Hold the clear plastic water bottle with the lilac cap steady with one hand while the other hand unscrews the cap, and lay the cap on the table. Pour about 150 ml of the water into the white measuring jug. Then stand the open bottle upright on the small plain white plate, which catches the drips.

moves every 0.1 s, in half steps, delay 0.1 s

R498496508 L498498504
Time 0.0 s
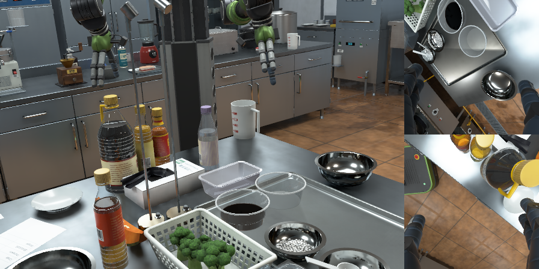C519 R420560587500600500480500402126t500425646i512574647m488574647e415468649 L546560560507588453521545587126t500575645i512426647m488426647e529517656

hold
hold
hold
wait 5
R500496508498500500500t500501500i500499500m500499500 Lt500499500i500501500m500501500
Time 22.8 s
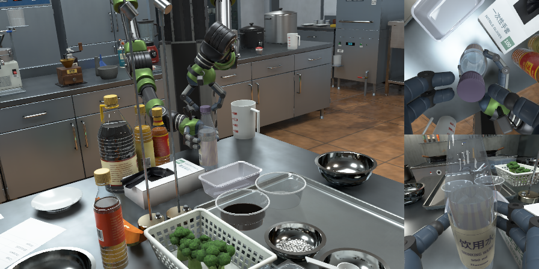C519 R497616580547517413412500452053t500467644i512537646m488536646e430567693 L497590579505600500401505515040t500529629i512472631m488472631e517559659

hold
Lt500496500i500504500m500505499
Lt500495500i500505500
Rt500535489m500466488 Li500505500m500505500
L498498502500498500500t500495500i500505500m500505500
Lt500498500i500502500m500502500
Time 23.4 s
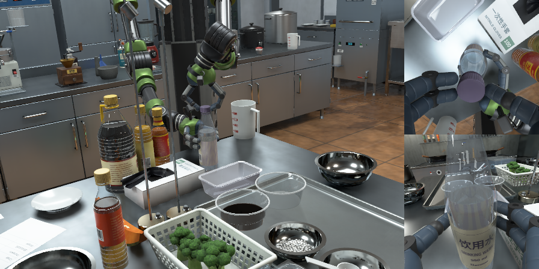C519 R496616580547517413412500452053t500466645i512536646m488536646e430567693 L497590579505600500401505515030t500524629i512477631m488477631e517559659

R500500504t500537487 L500498502500494500500t500495497i500504498m500503498
L500498502500476500500t500487492i500509495m500509495
L500498502500452498500t500481488i500514493m500514493
L500496502500424498500t500485491i500511495m500512495
L498496502500404500500t500487494i500511496
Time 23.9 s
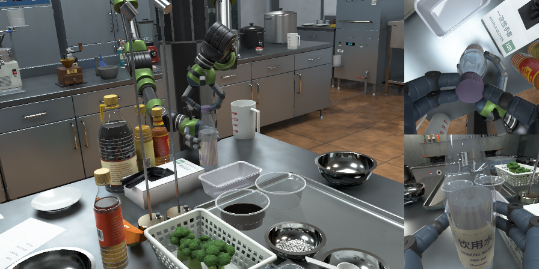C519 R497616580547517413412500452053t500466645i512536646m488535646e430567693 L497590579506600501400506495025t500520627i512479629m488478630e517561661

L498496502498392500500
L498496502498386500500
L498496502498386500500t500487493
L498496500498386500500
L498496500498398500500t500486493i500512495m500513495
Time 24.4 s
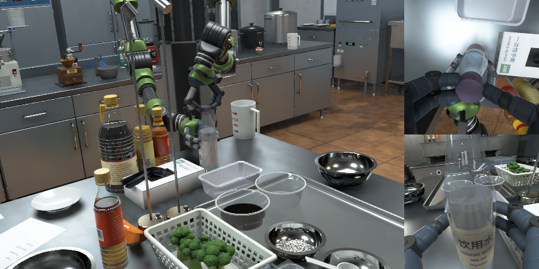C519 R497616580547517413412500452053t500466645i512536646m488535646e430567693 L497590579504600505424507436025t500520628i512479630m488478630e516565666

L498496500498414500500t500485492i500513494m500514494
L498496500498442500500t500486492i500512494m500513494
Lt500490495i500509496m500510496
L498498502498486500500t500489495i500510496m500511496
Lt500488494i500511495m500512495
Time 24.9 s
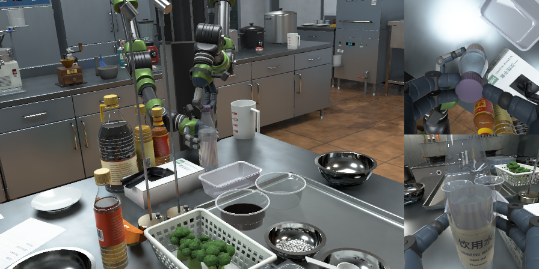C519 R496616580547517413412500452053t500466645i512536646m488535646e430567693 L497590578502600506460506408025t500520628i512479630m488478630e514567670

Lt500486492i500512494m500513494
Lt500487493i500512495
Lt500490495i500509496m500510496
Lt500497499i500503499m500504499
Lt500501500i500499500m500499500
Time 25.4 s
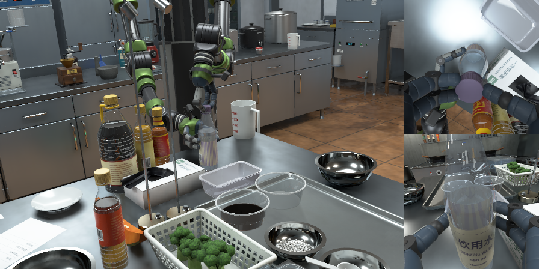C519 R496616580547517413412500452053t500466645i512536646m488535646e430567693 L497590579502600506461506408025t500520628i512479630m488478630e514567670

Lt500502500i500498500m500498500
L498498502500504500500t500503500i500497500m500497500
L498498502500530500500t500504500i500496500m500496500
L498498502500562500500t500506500i500495500m500495500
L500498504500600500500t500505501m500497500
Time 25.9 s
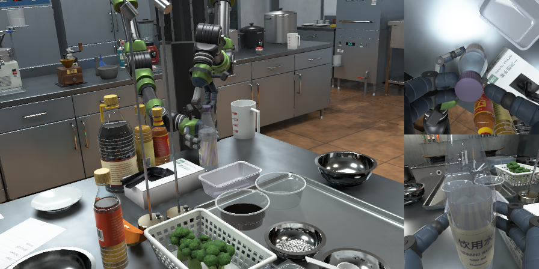C519 R496616580547517413412500452053t500466645i512536646m488535646e430567693 L497590578502600505455506411033t500525628i512475630m488474631e514567670

L500498504500626502500m500499500
L500498504500642502500
L498498502500646504500
L498498502498634504500
L498496502498614504500
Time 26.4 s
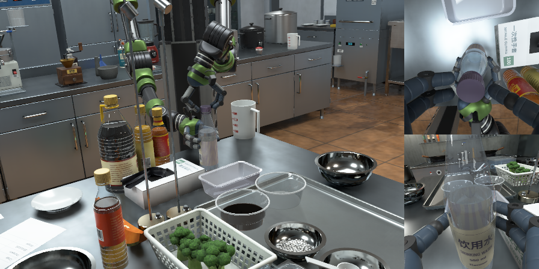C519 R497616580547517413412500452053t500466645i512536646m488535646e430567693 L497590579506600502402506481040t500529629i512472630m488472631e517562662

L498496502500576504500
L498496502500544502500
hold
hold
hold
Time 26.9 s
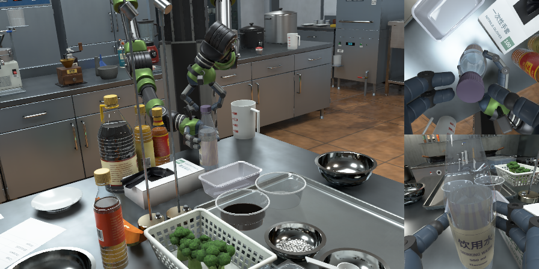C519 R497616580547517413412500452053t500466645i512536646m488535646e430567693 L497590579505600500401505515040t500529629i512472630m488472631e517559659

hold
Lt500496500i500504500m500504500
L498498502500498500500t500495500i500505500m500505500
Lt500495500m500505500
Lt500495500i500505500m500505500
Li500505500m500505500
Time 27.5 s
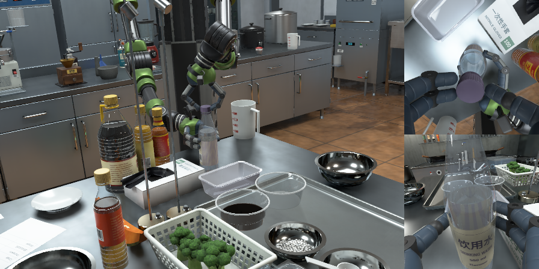C519 R497616580547517413412500452053t500466645i512536646m488535646e430567693 L497590579505600500401505514031t500524629i512476630m488476631e517559659

L498498504500494500500t500492496i500505498m500506497
L498498502500476500500t500485490i500510495m500512494
L500498502500450498500t500483488i500511494m500514493
L500496502500424498500t500487493i500508496m500511495
L498496502500404500500t500488494i500509496m500512495
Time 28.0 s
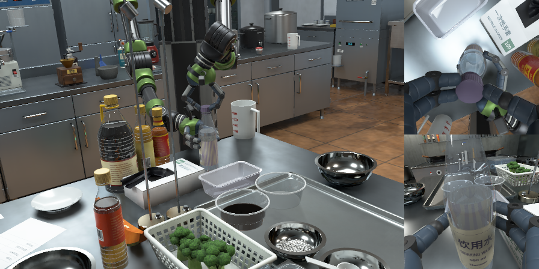C519 R497616580547517413412500452053t500466645i512536646m488535646e430567693 L497590579505600500400505505024t500520628i512480630m488478630e517560660

L498496502500392500500
L498496502498388500500t500486493i500510496m500514494
L498496502498386500500t500485492i500512495m500515493
L498496500498386500500t500484492
L498496500498396500500t500485492
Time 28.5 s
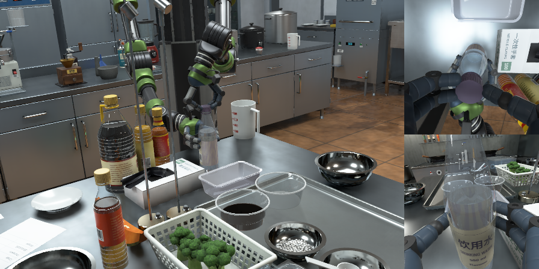C519 R497616580547517413412500452053t500466645i512536646m488535646e430567693 L497590579505600505419507442024t500520628i512480630m488478630e516565666

L498496500498414500500i500511495
L498496500496442500500t500486493m500514494
hold
L496498502498486500500
Lt500487494i500510496
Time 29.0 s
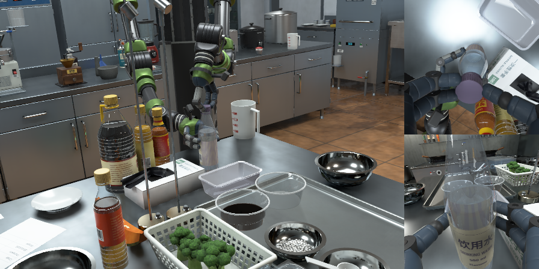C519 R496616580547517413412500452053t500466645i512536646m488535646e430567693 L497590578502600506460506409024t500520628i512480630m488478630e514567670

R500500504 Lt500488494m500513494
hold
L498498502t500491496i500507497m500510496
Lt500497499i500503499m500504499
L498498502500500500500t500501500i500499500m500499500
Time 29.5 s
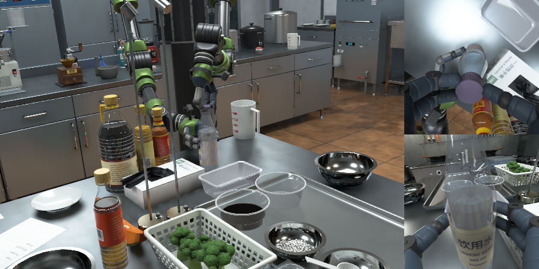C519 R496616580547517413412500452053t500466645i512536646m488535646e430567693 L497590578502600505461506408024t500520628i512480630m488478630e514567670

Lt500502500i500498500m500498500
L498498502500504500500t500503500i500497500m500497500
L498498502500530500500t500504500i500496500m500496500
L498498504500562500500t500506500i500494500m500495499
L498498504500600500500i500494500m500498499
